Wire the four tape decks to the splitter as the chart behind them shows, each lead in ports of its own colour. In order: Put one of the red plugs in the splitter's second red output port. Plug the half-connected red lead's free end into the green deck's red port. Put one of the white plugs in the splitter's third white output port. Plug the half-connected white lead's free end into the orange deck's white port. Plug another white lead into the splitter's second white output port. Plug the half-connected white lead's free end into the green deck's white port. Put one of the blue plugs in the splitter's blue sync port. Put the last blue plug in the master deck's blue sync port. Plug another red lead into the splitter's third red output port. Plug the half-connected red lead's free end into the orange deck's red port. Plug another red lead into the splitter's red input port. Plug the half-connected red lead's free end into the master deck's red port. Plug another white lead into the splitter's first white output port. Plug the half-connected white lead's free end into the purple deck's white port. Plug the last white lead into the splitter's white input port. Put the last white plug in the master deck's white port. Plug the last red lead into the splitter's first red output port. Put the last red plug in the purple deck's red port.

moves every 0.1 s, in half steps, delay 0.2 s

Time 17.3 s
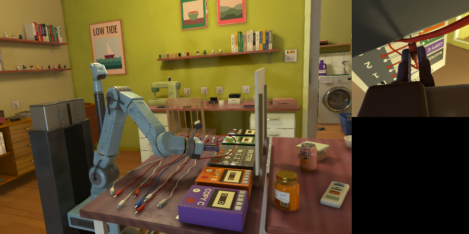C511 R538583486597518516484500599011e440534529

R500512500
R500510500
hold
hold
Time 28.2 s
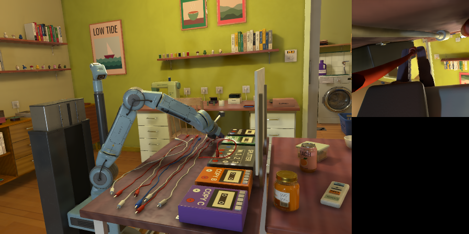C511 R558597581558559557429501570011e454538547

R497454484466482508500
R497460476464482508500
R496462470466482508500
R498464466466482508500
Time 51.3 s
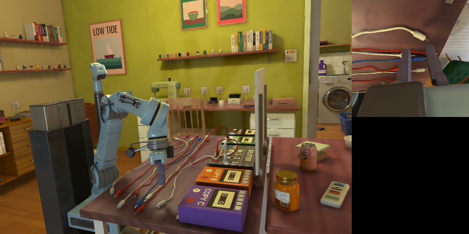C511 R488588431507598481496481402023e439540508

R502492496511526473500
R502494496511528475500
R500496494509530479500
R500496492507532488500
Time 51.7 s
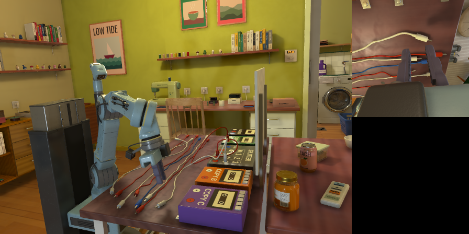C511 R489586431523596486475493404023e435540507

R500498492506536496500
R500502492504538500500
R500502494502538500500
R502504494504538502500
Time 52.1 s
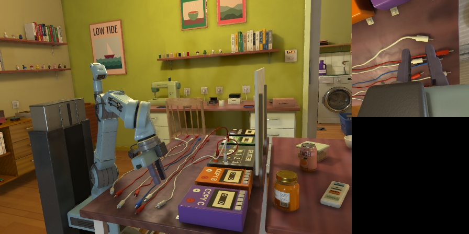C511 R488585429530594486455501411023e435539508

R502506494504538502500
R502508494504538502500
R500506496504538502500
R502508496504538502500
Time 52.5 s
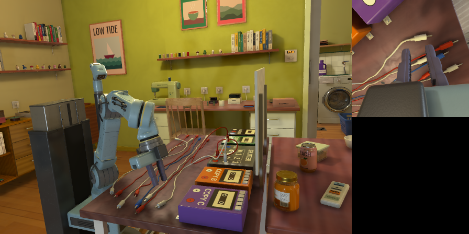C511 R489586428525595481431503427023e437540509

R502508496502538502500
R502508496502538502500
R502506496504538502500
R500508496504538502500
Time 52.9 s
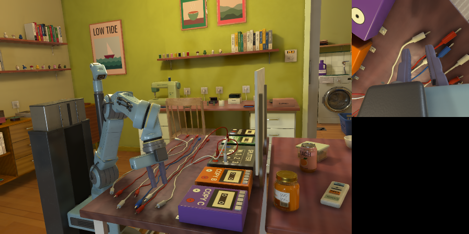C511 R489588427517596477412504453023e441541510

R500508496504538502500
R500506496504538502500
R502508496504538502500
R500508496504538502500
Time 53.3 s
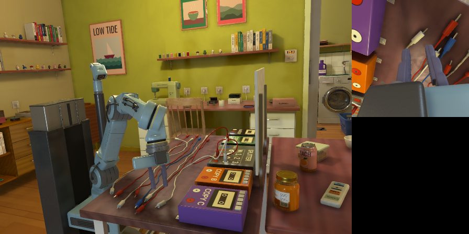C511 R489589426510596476403505477023e445543509

R500508494504538502500
R500508494504538500500
R500508496504538500500
R498508496504538502500
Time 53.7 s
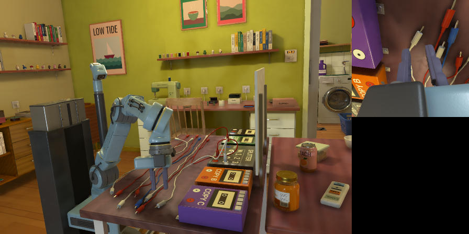C511 R489591425501597477401504510023e450546508

R500508496504538502500
R498508496504538502500
R498508496504538502500
R498508496504536502500
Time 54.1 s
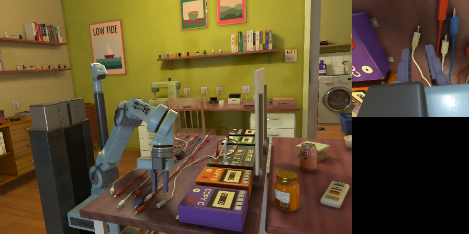C511 R489593424495598481408503538023e455549506

R500508496502534502500
R500506496502526500500
R500504498502516500500
hold
